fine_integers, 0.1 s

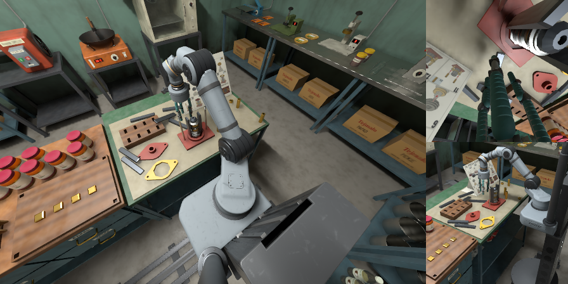R 612 -73 111, 0 0 -100, -100 9 0, 57. Base. Camera -1 129 746, 46 -31 -83, -56 -83 0
61178,-7297,11125,21197,-23110,5,5655,0,0,0

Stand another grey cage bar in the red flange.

61179,-7298,8125,21670,-22813,108,5653,-2,-21,0
